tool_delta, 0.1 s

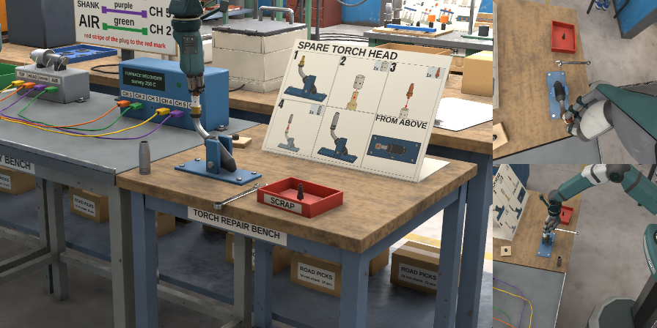R -114 385 1799, -3 79 61, 7 61 -79, 0, tips 11 37 123, 26 55 125, 6 47 123. Base. Camera 582, 0 30 95, 100 -1 0

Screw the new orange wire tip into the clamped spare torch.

R498502501499508512500t506513496i496493497m500497499 B500500500
